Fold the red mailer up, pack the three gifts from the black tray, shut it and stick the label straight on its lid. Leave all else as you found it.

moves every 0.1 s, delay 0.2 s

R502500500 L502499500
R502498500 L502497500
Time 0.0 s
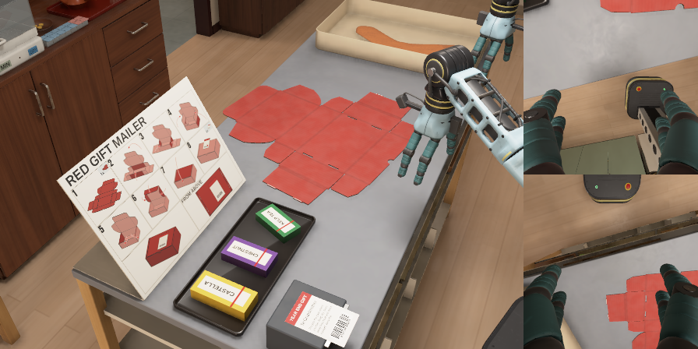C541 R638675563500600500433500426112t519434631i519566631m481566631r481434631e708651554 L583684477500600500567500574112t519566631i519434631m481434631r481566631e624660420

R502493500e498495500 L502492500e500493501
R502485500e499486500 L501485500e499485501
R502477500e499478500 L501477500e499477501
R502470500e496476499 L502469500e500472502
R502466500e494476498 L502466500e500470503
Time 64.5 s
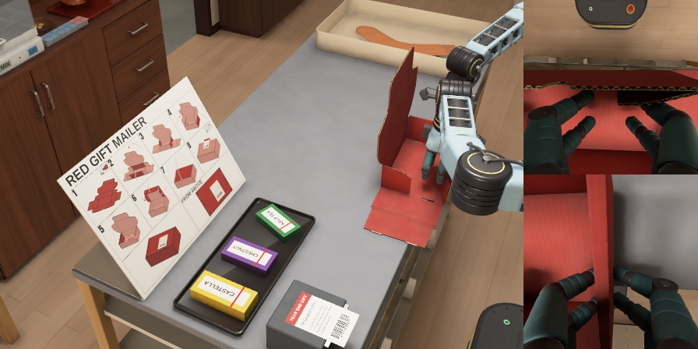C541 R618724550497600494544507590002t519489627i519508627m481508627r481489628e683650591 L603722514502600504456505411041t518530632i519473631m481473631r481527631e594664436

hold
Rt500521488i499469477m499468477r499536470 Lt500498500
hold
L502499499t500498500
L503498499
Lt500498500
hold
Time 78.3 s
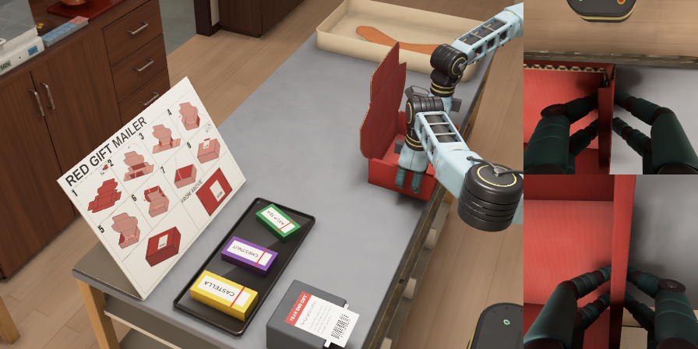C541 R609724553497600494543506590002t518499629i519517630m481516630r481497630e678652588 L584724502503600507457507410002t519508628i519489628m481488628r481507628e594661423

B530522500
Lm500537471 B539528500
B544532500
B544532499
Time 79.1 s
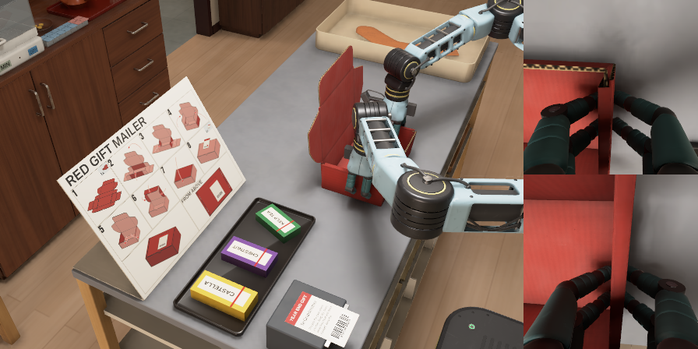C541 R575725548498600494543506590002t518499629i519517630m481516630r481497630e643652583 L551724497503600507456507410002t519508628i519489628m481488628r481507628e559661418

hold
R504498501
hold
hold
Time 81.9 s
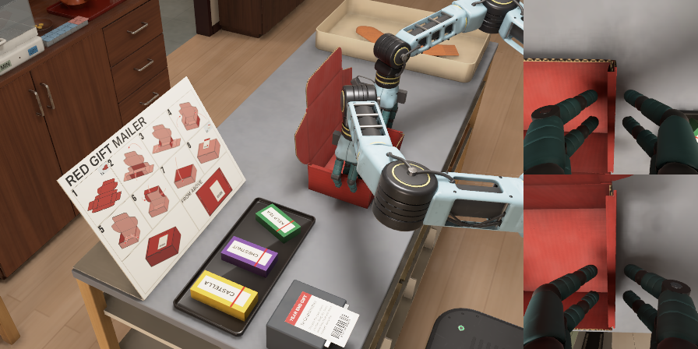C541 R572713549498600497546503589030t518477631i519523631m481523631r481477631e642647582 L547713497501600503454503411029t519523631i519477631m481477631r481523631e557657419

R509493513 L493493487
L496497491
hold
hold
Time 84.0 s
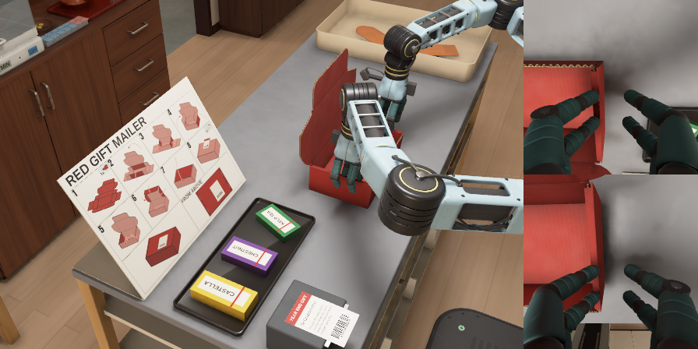C541 R577710552497600499547503588028t519479630i519523631m481523631r481478631e647647585 L546711492500600502453502412028t519523631i519479630m481479630r481523631e557656416

R500499502t500485503r500490501e497494496 L499497499t500519500i500473502m500474501r500519500
R501484503499502497500t500485503r500489501 L497485496497503501500i500469501m500470500
R505469510489512502500t500485503r500492501 L486482485499519502500i500469500m500470499
R512454520478524507500t500499500r500499500 L475482469500538504500i500492499m500493499
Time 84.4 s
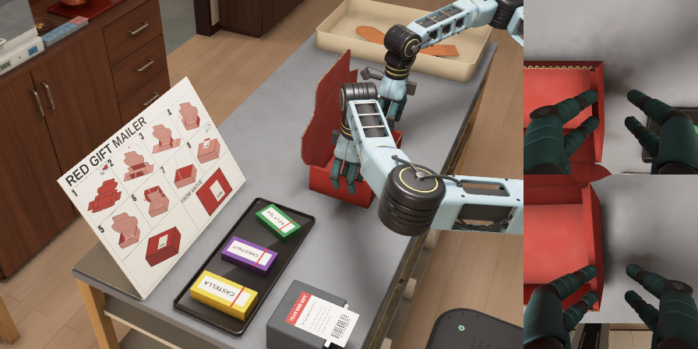C541 R577710552497600499547502588034t518476630i519527631m481527631r481474631e647646585 L546711492501600502453502412039t519530631i519475631m481474631r481529631e557656416

R517449527468532508500t500505499r500503500 L468489456501552504500i500505499m500504500
R516451532462536506500t500507498r500504499 L463495451500559505500i500509500m500509500e507502464
R510454534458537504500 L459498450499562505500
R504457534456537503500 L457500449498563505500
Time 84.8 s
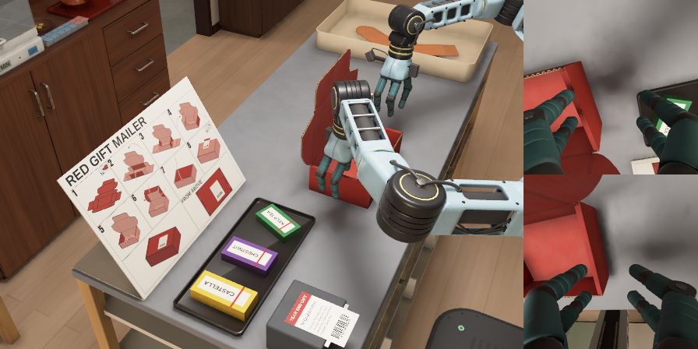C541 R580697558489597477566524571045t518468632i519529631m481529631r481469632e662648591 L537706483498600502422500437072t519542631i519453631m481453631r481541631e559656406

R499459533455535500500t500501500 L457500448498563506500
R495461531453532497500 L459499448497563506500
R489464528451527492500 L459499448497562506500
R481467525448523489500e484512500 L458499448496563507500
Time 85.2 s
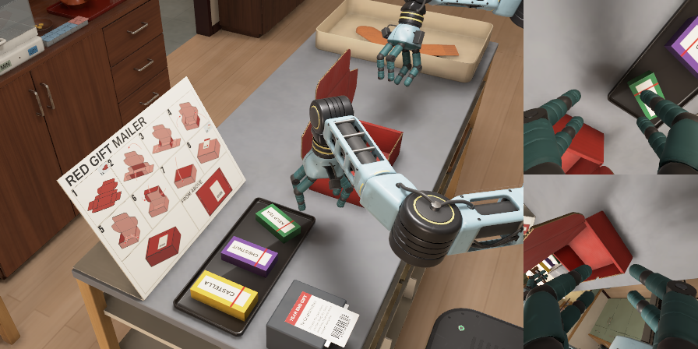C541 R581683568471577443585548522042t518471631i519529631m481529631r481471631e673653595 L524705467495600504400495501068t519542631i519457631m481458631r481541631e562658395

R472472519447520487500 L458499449496563507500
R463476514447519487500 L458499449495563508500
R455480508447515486500 L458499448495562508500
R453483505449511485500 L458500448494562508500
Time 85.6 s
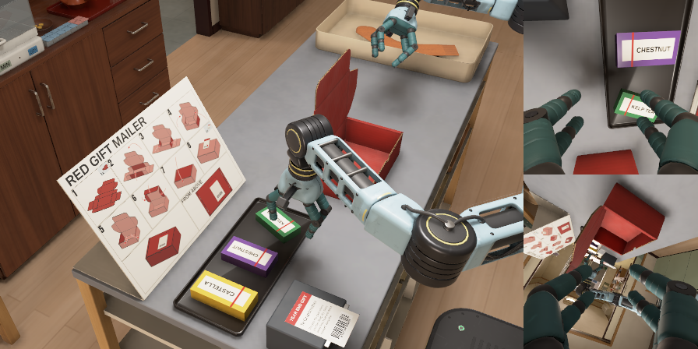C541 R575673574461546420590539479042t518471631i519529631m481529631r481471631e669656595 L512705453492600505419490558068t519542631i519457631m481458631r481541631e565659390

R464489502461506489500 L459503449494562508500
R478495501 L459506449493562509500e499501500
L460510450493562509500e498501503
L463512453493559510500
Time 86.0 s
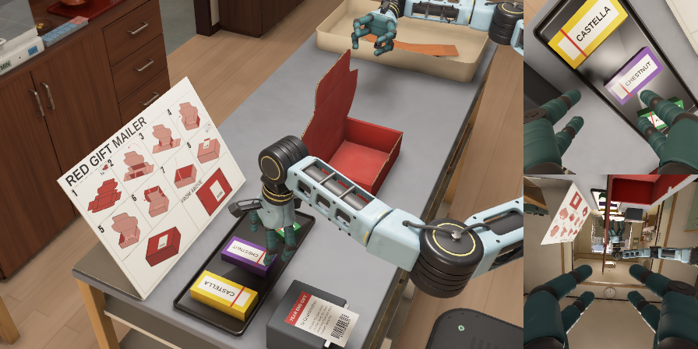C541 R560666576454505411589503454042t518471631i519529631m481529631r481471631e655664591 L497706434488599507484491598068t519542631i519457631m481458631r481542631e566660387

R501499499 L473511466494543508500
L485507481496525505500
hold
hold
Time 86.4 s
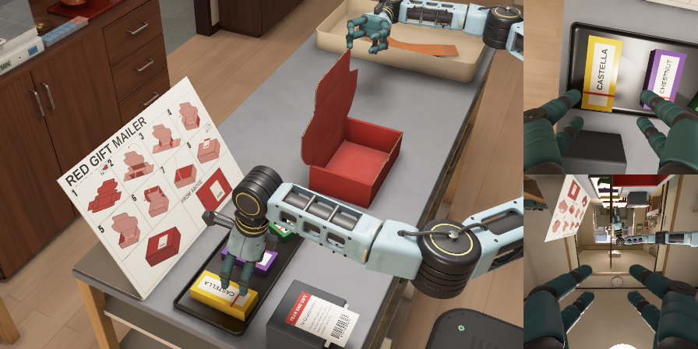C541 R559666576453500412588500453042t518471631i519529631m481529631r481471631e654664591 L486709421484598509541498591068t519542631i519457631m481458631r481542631e566661388

hold
hold
L501515499
L501529498
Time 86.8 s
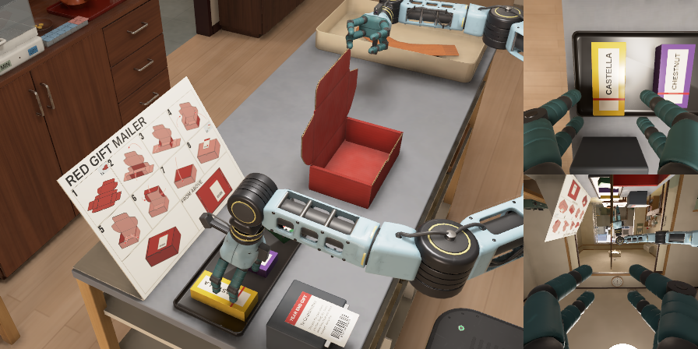C541 R559666576453500412588500453042t518471631i519529631m481529631r481471631e654664591 L485710420484598509547500589068t519542631i519457631m481458631r481542631e566661388

L501537498
L501536499
L502529499
L502521500
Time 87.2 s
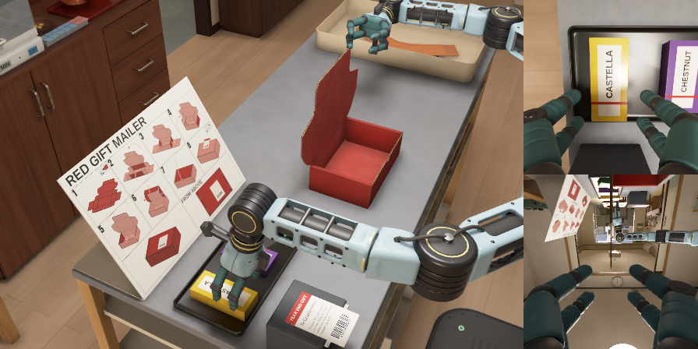C541 R559666576453500412588500453042t518471631i519529631m481529631r481471631e654664591 L484717419484598509546500589068t519542631i519457631m481458631r481542631e566663388

hold
L501505500
hold
hold
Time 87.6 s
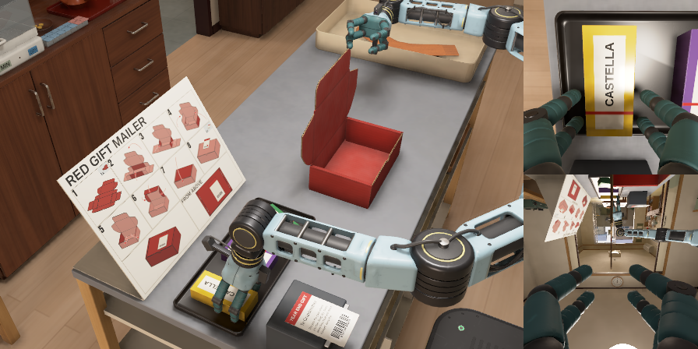C541 R559666576453500412588500453042t518471631i519529631m481529631r481471631e654664591 L485725419483598509546500589068t519542631i519457631m481458631r481542631e566666388

hold
Lt500495500i500504500m500506500r500495500
hold
Lt500495500i500504500m500506500r500495500
Lt500495500i500505500m500505500r500495500
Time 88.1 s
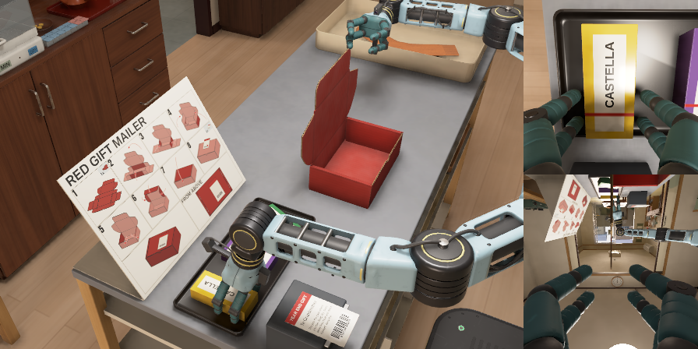C541 R559666576453500412588500453042t518471631i519529631m481529631r481471631e654664591 L484725419483598509546500589066t519541631i519458631m481459631r481541631e566666388

Lt500495500i500505500m500505500r500495500
Lt500495500i500505500m500505500r500495500
Lt499500500i500505500m500500501r500499500
Lt500497500m500505500r500495500
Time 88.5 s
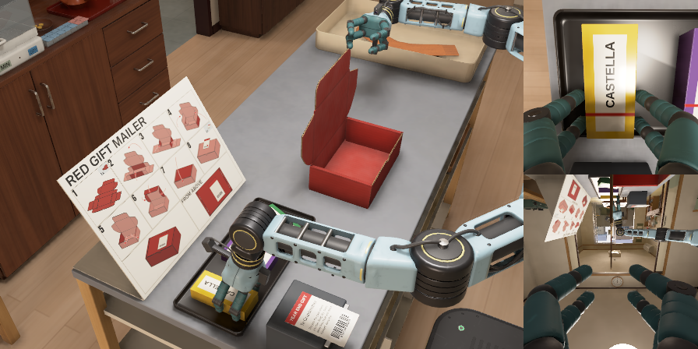C541 R559666576453500412588500453042t518471631i519529631m481529631r481471631e654664591 L484725419483598509546500589055t519534631i519463631m481464631r481535631e566666388

Lt500491499i500514498m500515498r500486498
Lt500485497i500522495m500524495r500477495
Lt500484496i500524494m500525494r500476494
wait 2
Lt500485497
hold
L502495500
L502490500
L501481500
L504472502
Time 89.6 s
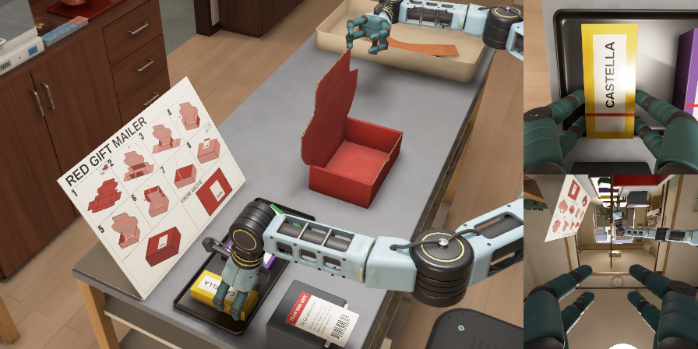C541 R559666576453500412588500453042t518471631i519529631m481529631r481471631e654664591 L485725419484598509546500589050t519532631i519466631m481466631r481533631e566666388

L515459515
L530450530
L543451544
L552459552
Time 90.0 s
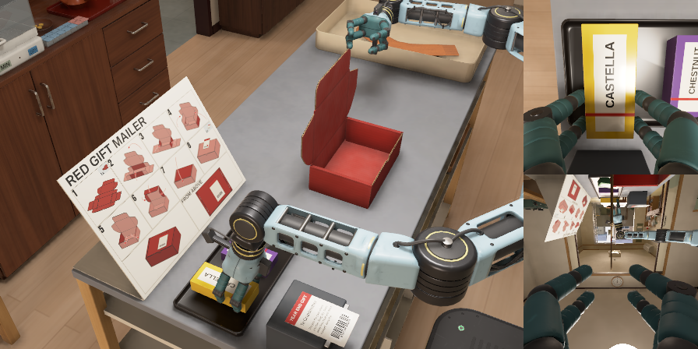C541 R559666576453500412588500453042t518471631i519529631m481529631r481471631e654664591 L486718420483598509546500589050t519532631i519466631m481466631r481533631e566664387

L558473558e503490497
L562484562
L565492565
L566496566
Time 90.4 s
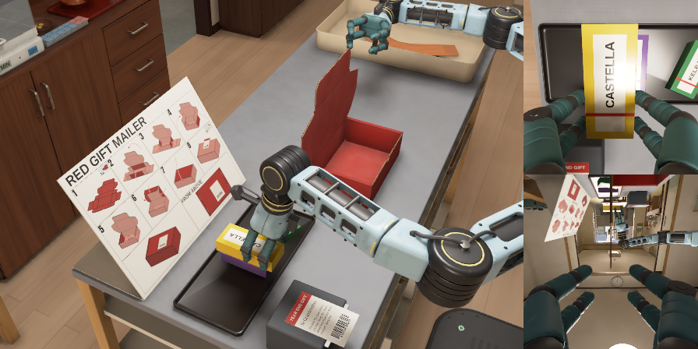C541 R559666576453500412588500453042t518471631i519529631m481529631r481471631e654664591 L500704436483598508546501589050t519532631i519466631m481466631r481533631e569660383

L567498566
L566498567
L564498569
L561499571e480489547
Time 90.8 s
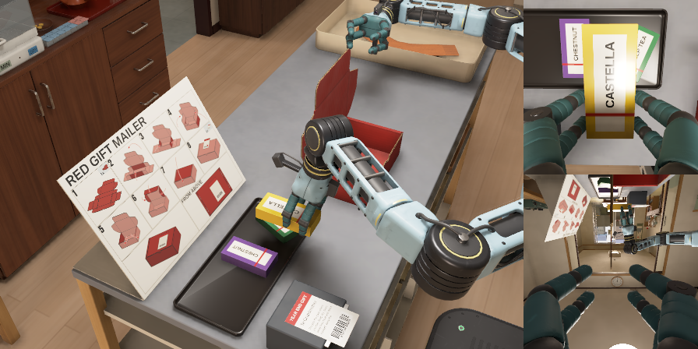C541 R559666576453500412588500453042t518471631i519529631m481529631r481471631e654665591 L522702459482598508546501589050t519532631i519466631m481466631r481533631e566658388

L558499574e480489558
L554500576e483487565
L551500578
L547501580
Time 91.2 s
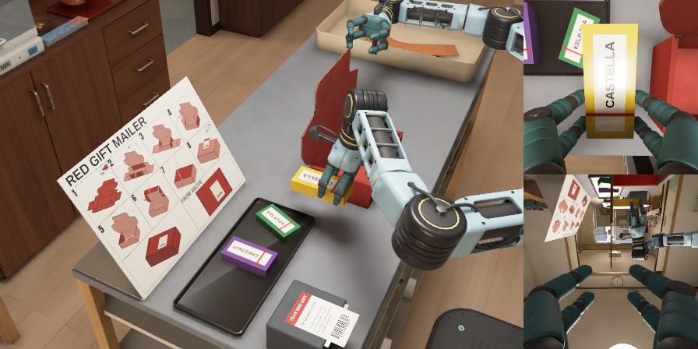C541 R559666576453500412588500453042t518471631i519529631m481529631r481471631e654664591 L538702479483598508546501589050t519532631i519466631m481466631r481533631e561656400

L545501582
L544502583
L544502583
L542502579
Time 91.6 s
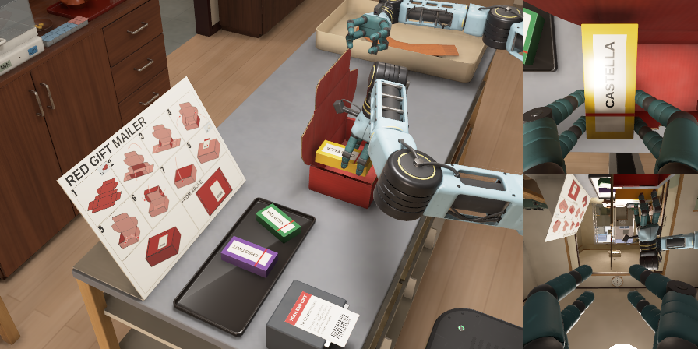C541 R559666576453500412588500453042t518471631i519529631m481529631r481471631e654664591 L553702504483598507546501589050t519532631i519466631m481466631r481533631e558652424

L531501557
L519500532
hold
hold
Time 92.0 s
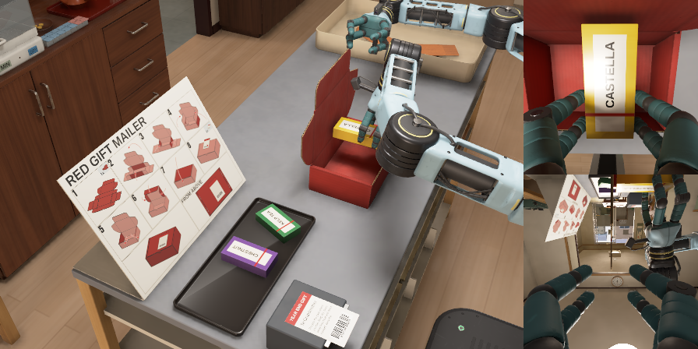C541 R559666576453500412588500453042t518471631i519529631m481529631r481471631e654664591 L565703529484598507546501589050t519532631i519466631m481466631r481533631e563652449

hold
L501499500501501500500
hold
hold
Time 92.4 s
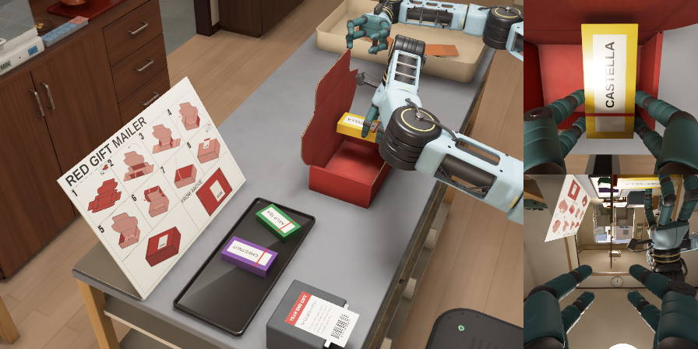C541 R559666576453500412588500453042t518471631i519529631m481529631r481471631e654664591 L567703532483598508546500589050t519532631i519466631m481466631r481533631e565652452

L502512497
L503525496
L503536496
L502540497
